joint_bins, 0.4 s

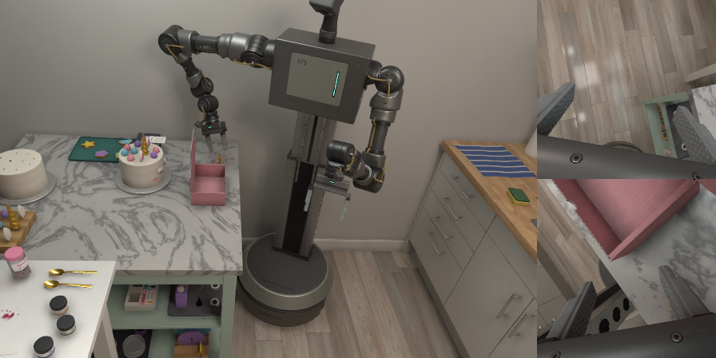R joints -35 90 -66 127 25 -11 84, 103 -402 949, 26 38 -89, -6 -91 -41, 70. L joints 17 6 -22 124 -1 -107 24, 521 170 1098, 53 0 -85, 1 -100 0, 110. Torso joints 941. Base. Camera 1569 238 1953, -78 -20 -59, -32 94 10

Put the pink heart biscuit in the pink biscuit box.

143 125 143 81 52 193 241 163 128 128 128 128 128 128 128 255 128 128 128 128
